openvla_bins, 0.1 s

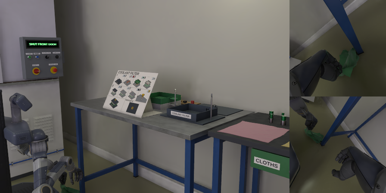R -518 625 1966, 1 98 17, 28 -17 94, 31, tips 15 23 125, 21 70 125, 4 70 125, -12 70 122, -28 72 109. L -692 735 2261, 3 98 18, -58 16 -80, 0, tips 17 -38 123, 21 -51 126, 4 -46 125, -12 -47 122, -27 -49 109. Base. Camera 1270, -1 -99 -17

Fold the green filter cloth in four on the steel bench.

128 128 128 128 128 128 84 128 128 128 128 128 128 128 128 128 128 128 128 128 128 128 127 121 127 129 131 128 0 128 128 128 128 128 128 128 128 128 128 128 128 128 128 128 128 128 128
